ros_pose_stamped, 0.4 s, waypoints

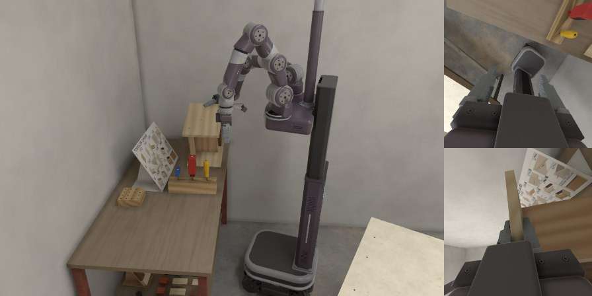R 602 -190 1118, 60 78 -20, 8 -31 -95, 22. L 273 364 1206, 0 0 -100, 40 -92 0, 80. Base. Camera -223 1785 1908, 30 -84 -45, -94 -34 0
right_pose: {position: {x: 0.6020, y: -0.1904, z: 1.1177}, orientation: {x: -0.760, y: 0.156, z: -0.275, w: 0.567}}
right_gripper: {position: 0.0223}
left_pose: {position: {x: 0.2733, y: 0.3637, z: 1.2056}, orientation: {x: 0.979, y: 0.206, z: 0.002, w: 0.000}}
left_gripper: {position: 0.0798}
base: {forward: 0.0000, left: 0.0000, turn_left: 0.000}

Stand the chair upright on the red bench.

right_pose: {position: {x: 0.6083, y: -0.1903, z: 1.1531}, orientation: {x: -0.804, y: 0.118, z: -0.312, w: 0.492}}
right_gripper: {position: 0.0000}
left_pose: {position: {x: 0.2726, y: 0.3637, z: 1.2060}, orientation: {x: 0.979, y: 0.206, z: 0.002, w: 0.000}}
base: {forward: 0.0000, left: 0.0002, turn_left: 0.000}
